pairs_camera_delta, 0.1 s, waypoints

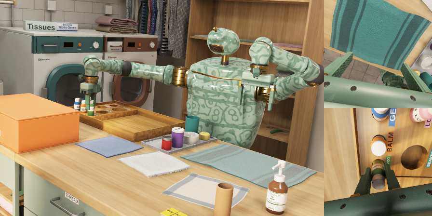R -352 -7 2019, -7 97 21, 48 -15 87, 29. L 353 -13 1565, -8 97 21, -84 -18 52, 110. Base. Camera 545, 8 -97 -22

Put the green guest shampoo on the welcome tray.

R: position x=-1 y=+9 z=+2 rotation rx=-0.1 ry=+0.0 rz=+0.0 grip=-3 | L: position x=+0 y=+0 z=-1 | base forward=-1 left=+0 turn_left=+0.0
